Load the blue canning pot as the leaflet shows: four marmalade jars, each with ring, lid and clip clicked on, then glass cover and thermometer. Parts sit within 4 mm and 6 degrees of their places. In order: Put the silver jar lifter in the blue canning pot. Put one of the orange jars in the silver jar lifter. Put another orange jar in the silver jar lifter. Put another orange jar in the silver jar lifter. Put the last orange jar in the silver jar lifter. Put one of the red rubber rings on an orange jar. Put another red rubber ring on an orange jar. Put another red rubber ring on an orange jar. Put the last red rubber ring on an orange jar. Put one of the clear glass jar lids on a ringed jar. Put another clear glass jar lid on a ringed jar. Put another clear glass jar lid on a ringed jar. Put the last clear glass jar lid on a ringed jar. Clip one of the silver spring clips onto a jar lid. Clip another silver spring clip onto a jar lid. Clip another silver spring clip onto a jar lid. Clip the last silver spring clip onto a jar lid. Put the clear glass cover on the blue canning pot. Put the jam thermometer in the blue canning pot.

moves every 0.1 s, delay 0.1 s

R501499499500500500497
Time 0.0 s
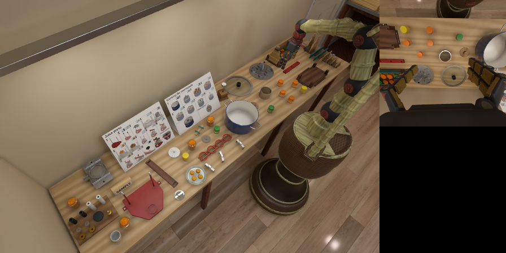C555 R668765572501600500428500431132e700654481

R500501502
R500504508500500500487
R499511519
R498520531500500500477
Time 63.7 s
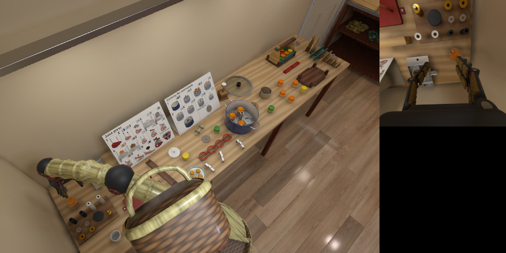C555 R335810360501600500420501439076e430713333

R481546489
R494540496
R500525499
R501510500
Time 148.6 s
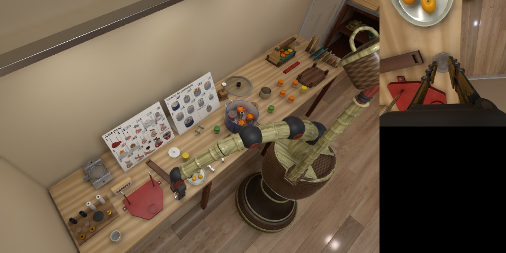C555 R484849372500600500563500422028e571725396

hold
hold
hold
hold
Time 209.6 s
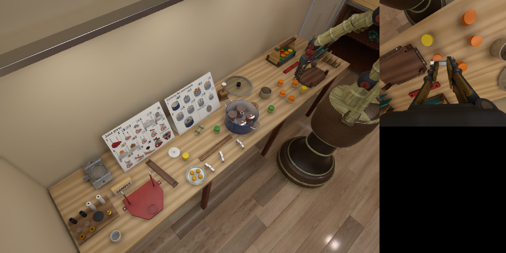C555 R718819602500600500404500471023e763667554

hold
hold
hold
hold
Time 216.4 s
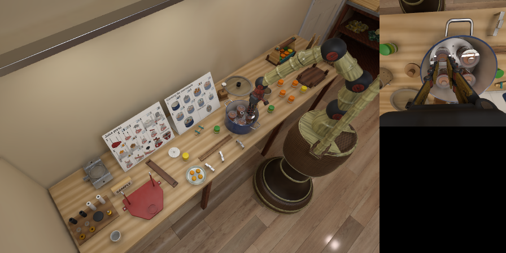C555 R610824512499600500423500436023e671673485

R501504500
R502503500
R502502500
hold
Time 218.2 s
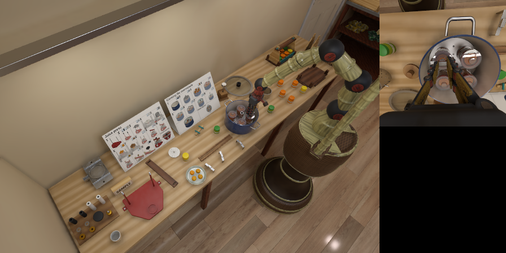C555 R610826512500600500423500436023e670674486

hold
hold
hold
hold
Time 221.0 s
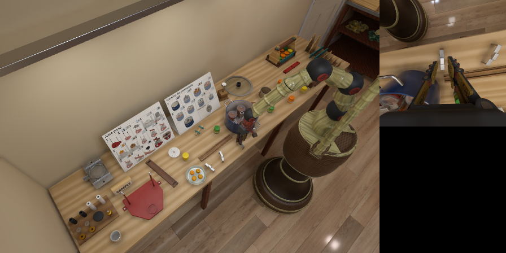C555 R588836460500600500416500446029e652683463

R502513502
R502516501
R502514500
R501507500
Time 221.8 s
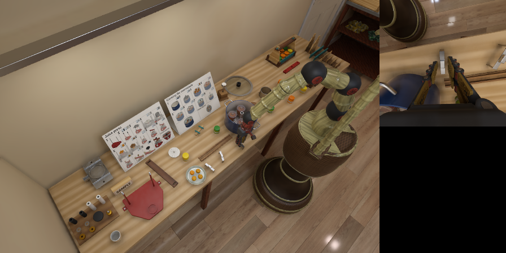C555 R588843461500600500416500446029e648687463

hold
hold
hold
hold
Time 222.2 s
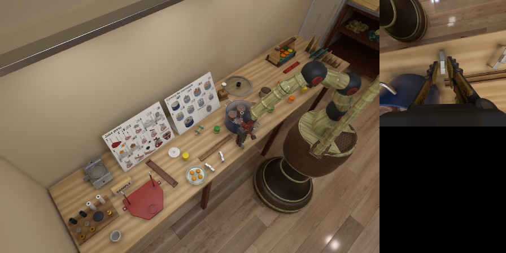C555 R588843461500600500416500446019e648687463

hold
hold
hold
hold
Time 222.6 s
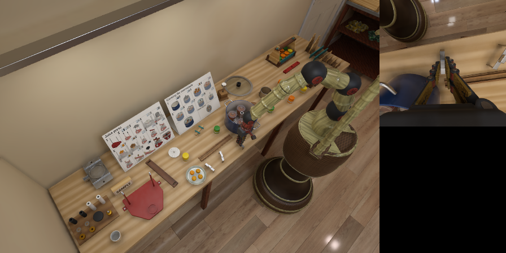C555 R588843461500600500416500446013e648687463

hold
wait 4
R502498499
hold
hold
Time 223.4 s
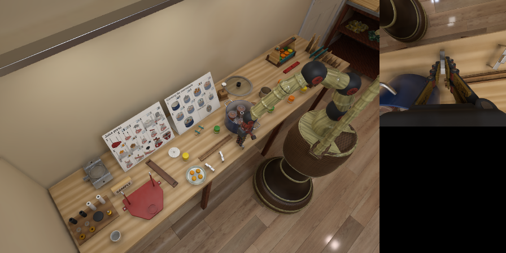C555 R589843460500600500416500446013e649687462

R501498500
R501497500
R501491500
R501481500
R501465500
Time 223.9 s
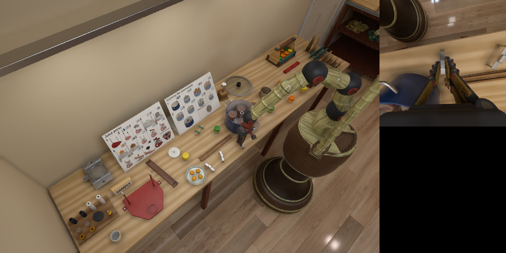C555 R588840460500600500416500446013e651685463

R502451500
R503440502
R502436504500501500500
R502444508500510499500
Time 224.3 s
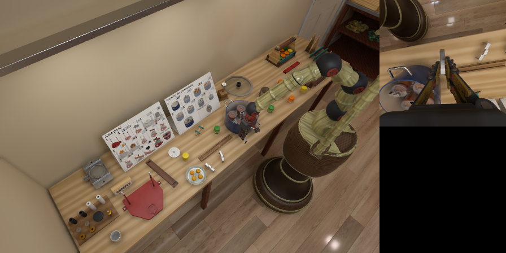C555 R589816461499600500416499446013e665672464

R502457512500521499500
R502471515500529499500
R503480518500533499500
R504485523500534500500
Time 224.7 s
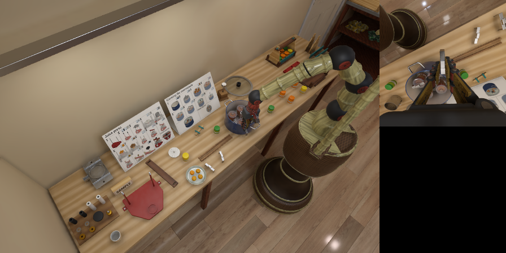C555 R589803467500600500401500483013e672667466

R505488528500534500500
R506491534500535500500
R506495538500535500500
R505499536500534500500
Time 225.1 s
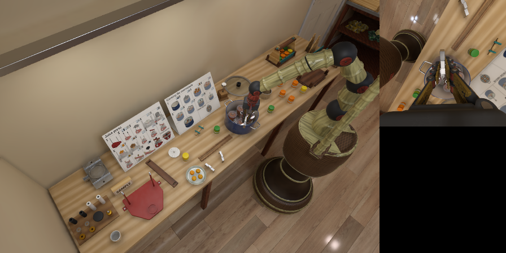C555 R591799482500600499406500535013e674666471

R505503531501534500500
R505510527501532500500
R504519524501527500500
R503532518501516500500
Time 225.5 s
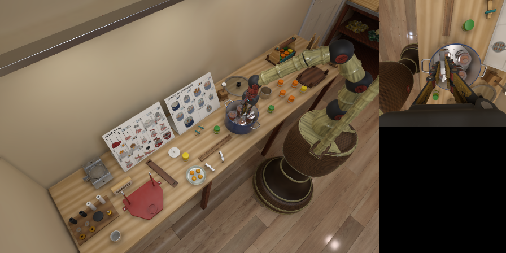C555 R592804494500600500433500574013e672668476

R502541512
R502535505
R502522501
R502508499
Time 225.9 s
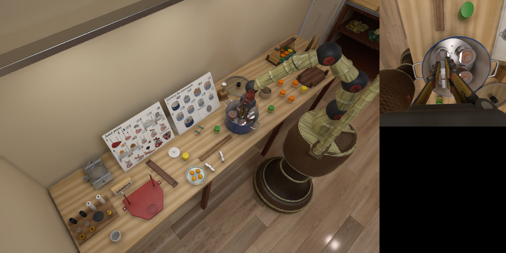C555 R593819497500600500436500577013e664674479

hold
hold
hold
hold
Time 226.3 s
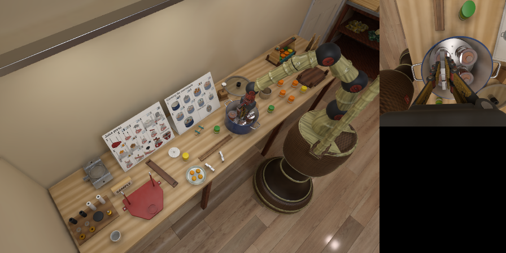C555 R593820497500600500436500577013e664674479

hold
hold
hold
R502500500
R502501501
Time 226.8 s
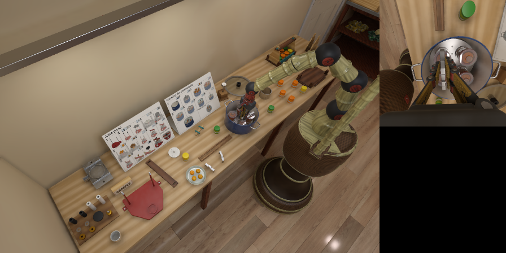C555 R593820497500600500436500577013e664674479

R502502501
R502503501
R502504500
R501504500
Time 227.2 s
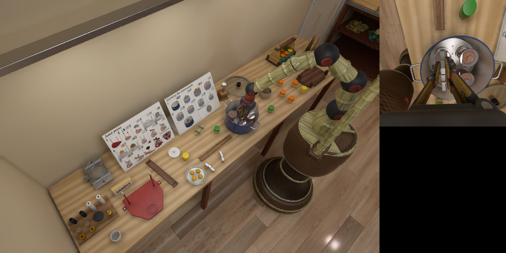C555 R593822497500600500436500577013e663675479

R501503500
R501503500
R501503500
R502504500
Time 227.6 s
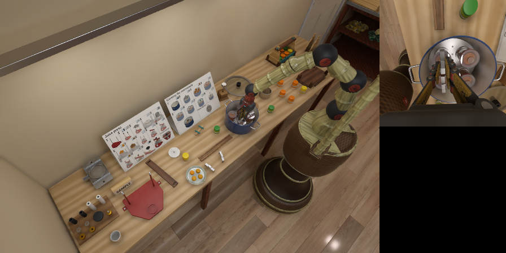C555 R593824497500600500436500577013e661676480

R502504500
R502504500
hold
R501498500
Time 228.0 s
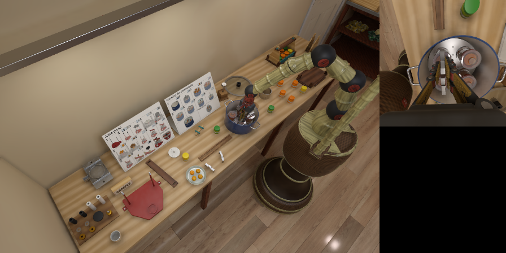C555 R593826498500600501436499577013e660677480

hold
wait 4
R502499499
R502500498
R502502498
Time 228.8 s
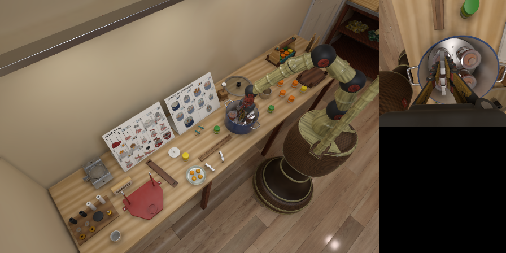C555 R593826497500600501436499577013e660677480

R502504498
R503507498
R503509499
R504511499
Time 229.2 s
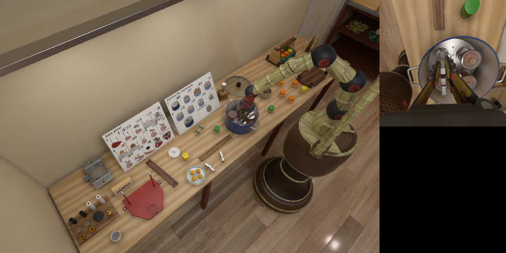C555 R593826497499600501436499577013e660678480

hold
hold
hold
R503506498
R502502499
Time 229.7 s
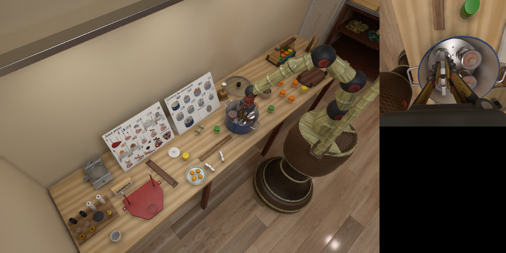C555 R593826497500600501436499577013e660678480

R502500499
R502499499499500500514
R502498499
hold
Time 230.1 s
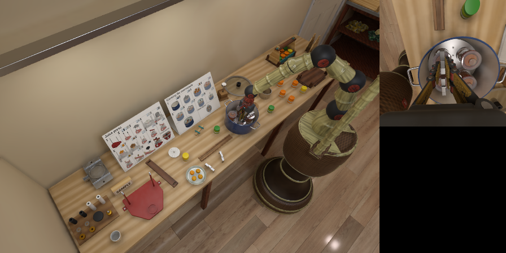C555 R593826497500600500436500577013e660677480

hold
R502498500
hold
hold
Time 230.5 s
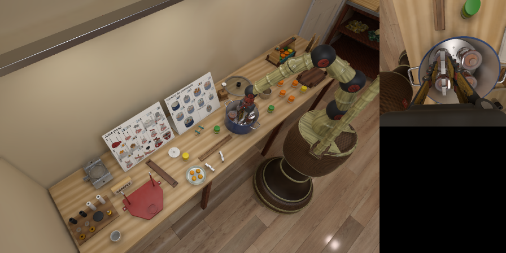C555 R593826497500600500436500577027e660677480

hold
R501491500
R501482499
R499467495
R495458488500498500500
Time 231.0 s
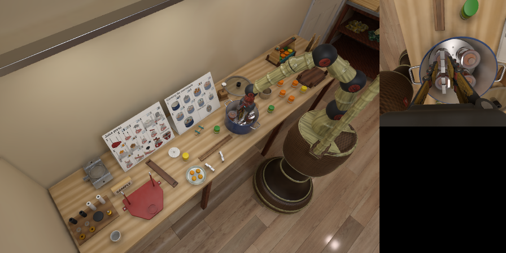C555 R593822496500600500436500577027e664674478

R484460473500488500500
R475473459500477500500
R467488449500471499500
R465498445500470499500
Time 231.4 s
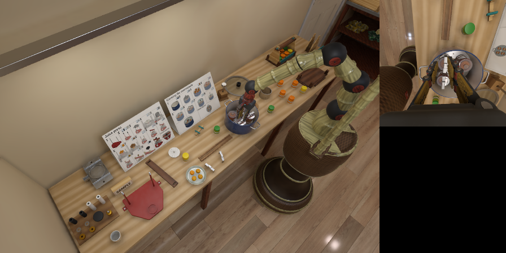C555 R584807483499600500420499560027e664672471

R466506444500471500500
R467509445499472501500
R467512446499471501500
R467515447499471501500
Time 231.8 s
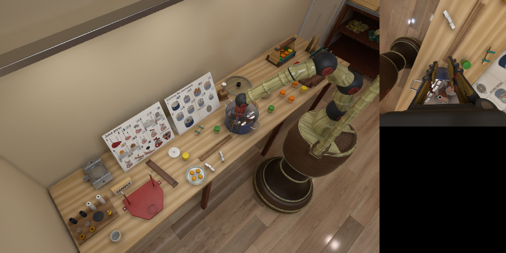C555 R569811459501600501402500521027e651679461

R469523449499470501500
R472530454499472501500
R481539468499482501500
R490542482
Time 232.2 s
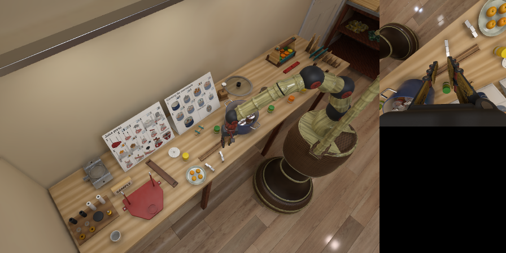C555 R555822439501600501402501480027e638692451

R497534494
R500521499
R502509501
hold
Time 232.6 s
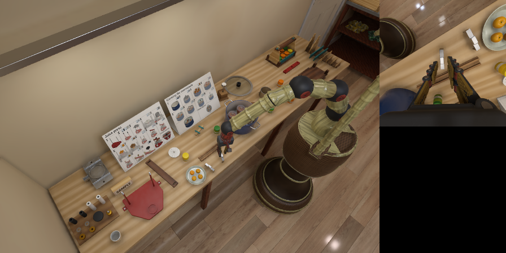C555 R553836436500600500403500477027e634699450

hold
hold
hold
hold
R502505501
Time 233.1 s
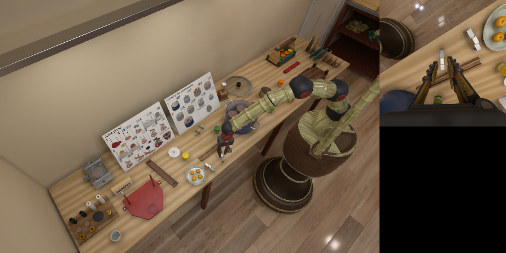C555 R553836436500600500403500478027e634699450

R502512502500499500500
R502516502
R501514501
R502507500
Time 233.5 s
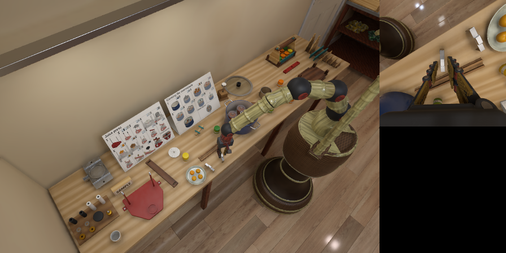C555 R553842436500600500403500477027e631702450

R502501500
hold
R502498500500500500473
hold
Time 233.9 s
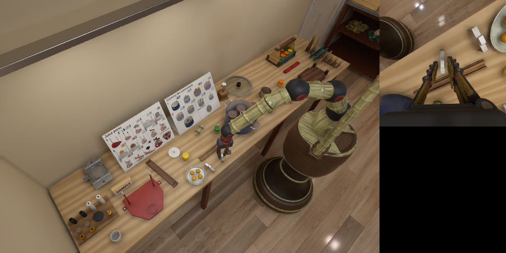C555 R554843436500600500403500477027e631703450

hold
hold
hold
hold
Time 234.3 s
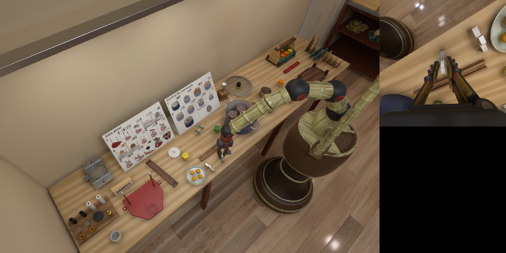C555 R554843436500600500403500477014e631703450

hold
hold
hold
hold
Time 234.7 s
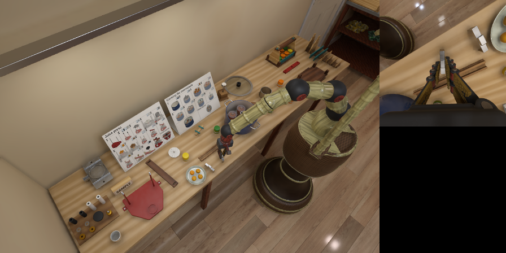C555 R554843436500600500403500477013e631703450

R501492500
R501483500
R502468500
R502456500
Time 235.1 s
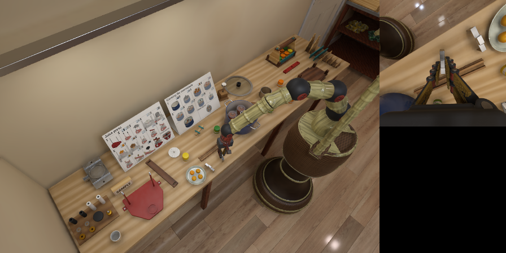C555 R554839436500600500403500477013e634699450

R502444501
R503439504500501499500
R506440514500505499500
R510447527500510499500
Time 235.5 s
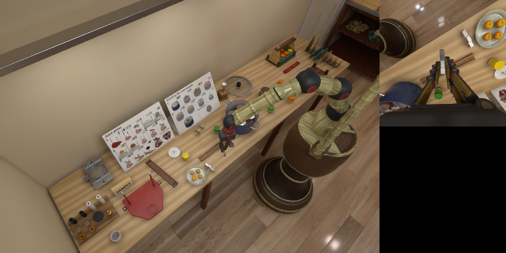C555 R554815438499600500402499478013e643686453

R514460542500517500500
R518472553500523499500
R519480558500525499500
R519483559501525499500
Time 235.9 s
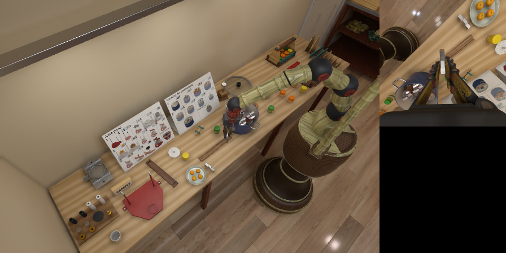C555 R560800457499600499400499506013e653676463

R520486559501525499500
R521488559501524499500
R521492560501524500500
R521496561501525500500
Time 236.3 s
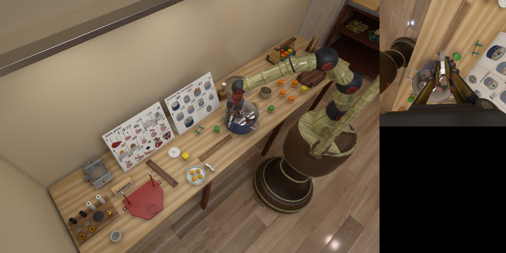C555 R568795482500600499409500541013e660672473

R520499561501525499500
R519506558501525499500
R516523548501520500500
R513539536501514500500
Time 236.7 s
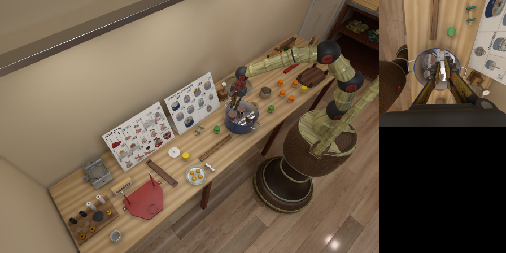C555 R576797507500600499430501571013e662673483

R508546520501507500500
R503544507
R502532500
R502519499
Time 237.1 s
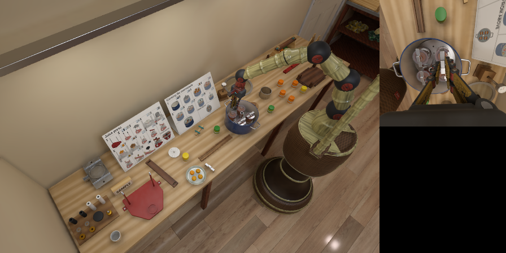C555 R578816515501600499436501577013e655680488

R502507500
R502502500
hold
hold
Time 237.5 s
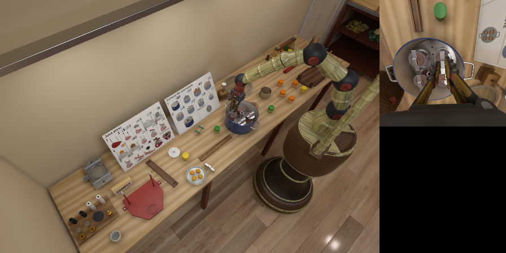C555 R579820515500600500436500577013e654681488

hold
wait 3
R501500500500501500500
R501501500
R501503500
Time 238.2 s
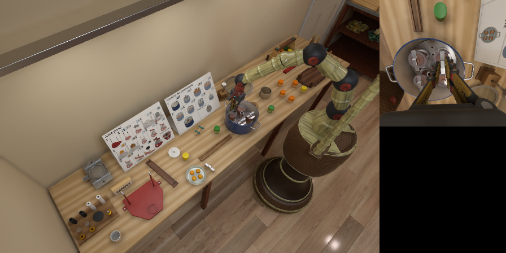C555 R578820515500600500437500577013e654682488

R501503500
R502503500
R502503500
R502503500
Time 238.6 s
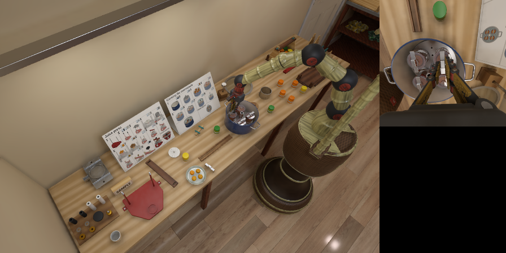C555 R578822515500600500437500577013e653683488

R501503500
R501503500
R501503500
R501503500
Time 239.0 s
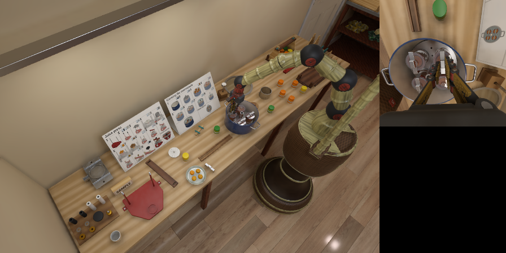C555 R578825515500600500437500577013e652684489

R502502500
hold
hold
R502500499
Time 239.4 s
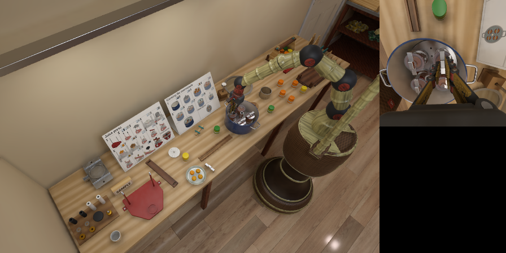C555 R578826515500600500437500577013e651684489

R503502499
R504504498
R504507498
R504509499
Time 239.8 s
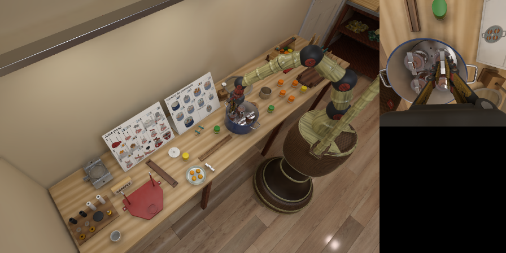C555 R578826514499600501437499577013e651684489

R504510499
R504511499
hold
R505510498
hold
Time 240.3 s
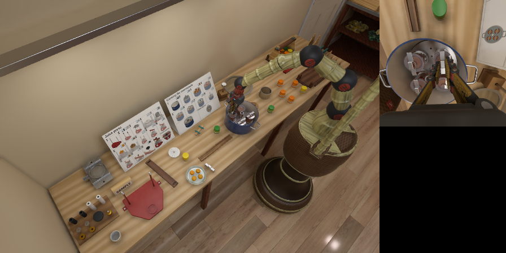C555 R578826514499600500437499577013e651685489

hold
R504506499
R504502499
R503500499
R503498499500500499514
hold
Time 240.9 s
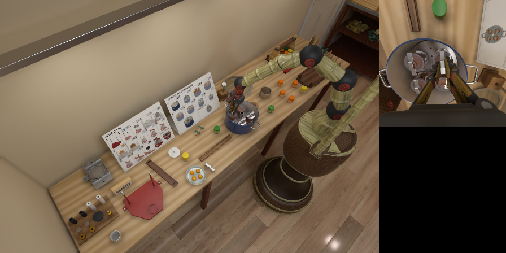C555 R578826514500600500437500577013e651684489

hold
hold
hold
hold
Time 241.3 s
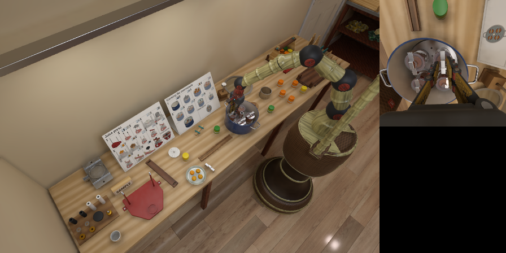C555 R579826514500600500437500577027e651684489

hold
hold
R501491500
R501483499
R500469496
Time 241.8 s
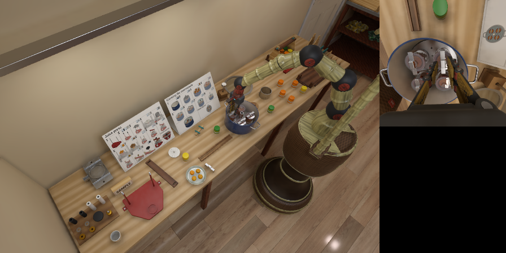C555 R579824514500600500437500577027e653683488

R497460490500498500500
R490461475500489500500
R483471461500479500500
R477484450500473500500
